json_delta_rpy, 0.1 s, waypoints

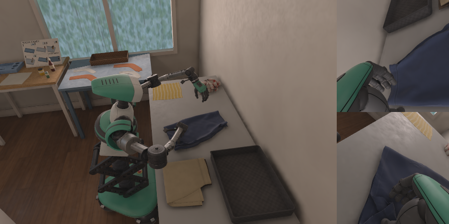R 426 -70 28, -1 -5 -100, 0 100 -5, 42, tips 15 18 124, 21 75 125, 4 75 125, -13 76 122, -28 78 110. L 640 173 179, 7 6 -100, -57 82 1, 45, tips 15 -17 125, 21 -77 126, 4 -77 125, -13 -77 122, -28 -80 110. Base. Camera 292 -1187 1173, 6 78 -62, 99 -12 -6

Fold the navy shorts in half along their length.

{"right": {"position": {"x": 0.3, "y": 0.0, "z": -1.4}, "rotation": {"roll": 0.4, "pitch": 0.1, "yaw": -0.1}, "grip": 0.17, "thumb": {"thumb_x": 2.2, "thumb_y": 23.1, "thumb_z": -5.0}, "index": {"index_x": 0.0, "index_y": -11.0, "index_z": -2.0}, "middle": {"middle_x": 0.0, "middle_y": -6.0, "middle_z": -1.0}, "ring": {"ring_x": 0.0, "ring_y": -6.0, "ring_z": 0.0}, "little": {"little_x": 0.0, "little_y": -6.0, "little_z": 0.0}}, "left": {"position": {"x": 0.1, "y": -0.7, "z": 0.3}, "rotation": {"roll": 0.4, "pitch": -0.3, "yaw": 0.0}, "thumb": {"thumb_x": 0.1, "thumb_y": 0.2, "thumb_z": 0.0}, "index": {"index_x": 0.0, "index_y": -0.1, "index_z": 0.0}, "middle": {"middle_x": 0.0, "middle_y": -0.1, "middle_z": 0.0}, "ring": {"ring_x": 0.0, "ring_y": -0.2, "ring_z": 0.0}, "little": {"little_x": 0.1, "little_y": -0.2, "little_z": 0.0}}, "base": {"forward": 0.0, "left": -0.6, "turn_left": 0.0}}
